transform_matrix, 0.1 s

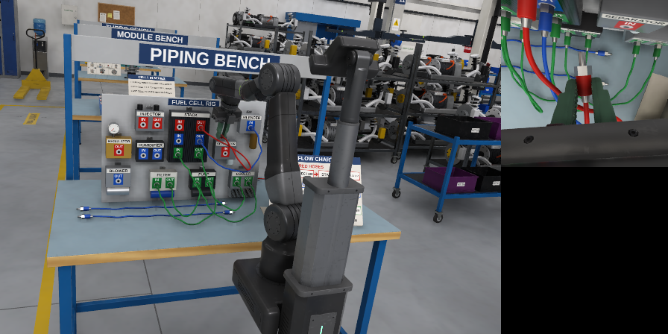R 618 67 339, 30 6 -95, 22 -98 0, 15. Base. Camera -1044 588 753, 89 -35 -30, -34 -94 11
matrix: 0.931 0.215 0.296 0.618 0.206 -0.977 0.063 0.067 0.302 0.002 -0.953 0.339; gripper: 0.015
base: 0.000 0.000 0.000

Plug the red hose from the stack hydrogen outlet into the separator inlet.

matrix: 0.939 0.112 0.324 0.633 0.108 -0.994 0.028 0.040 0.325 0.008 -0.946 0.294; gripper: 0.000
